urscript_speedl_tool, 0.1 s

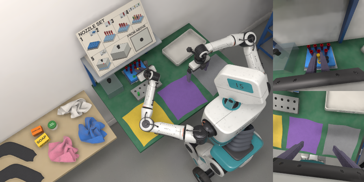R 244 1589 935, 0 100 0, 81 0 58, 128. L -147 1670 1044, -45 64 62, 81 0 59, 14. Base. Camera 1763, -8 88 46, 100 9 0

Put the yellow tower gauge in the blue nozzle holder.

speedl(in_tool([0.000, 0.000, 0.000, 0.00, 0.00, 0.00]), a=5) # right
rq_move(0) # right
speedl(in_tool([-0.019, 0.000, 0.016, 0.00, 0.00, 0.00]), a=5) # left
rq_move(236) # left
set_base([0.000, 0.000, 0.00])
